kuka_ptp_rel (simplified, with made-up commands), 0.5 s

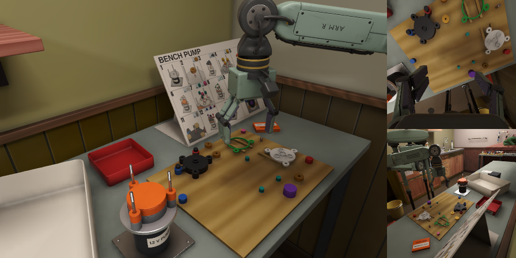R joints 52 104 -75 112 -71 98 -112, 653 51 940, 0 0 -100, -8 -100 0, 99. Torso joints 609. Base. Camera 200 349 1237, 83 -31 -47, -36 -93 -2

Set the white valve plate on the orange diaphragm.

PTP_REL {A1 9.13, A2 -6.48, A3 -5.40, A4 -3.19, A5 -8.56, A6 -1.75, A7 -19.93}
SET_torso({t1 1.7})
